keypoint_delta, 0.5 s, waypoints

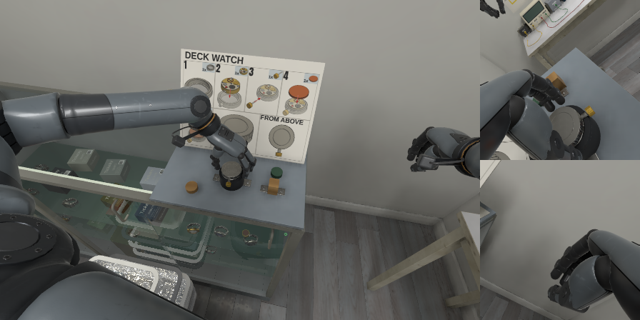R 398 410 341, 8 98 21, 29 -22 93, 8, tips 17 34 123, 25 59 124, 6 59 125, -14 59 121. L -22 530 414, 0 100 -2, -97 1 24, 67, tips 17 -4 124, 27 -87 125, 6 -87 125, -13 -40 64. Base. Head 22 50. Camera 592, 0 77 64, 100 0 0

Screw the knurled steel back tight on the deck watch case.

R501500500499502497501500505t500500500i500500500r500500500 L502500500517500439489499567t500497500i500500500m500500500r500499502
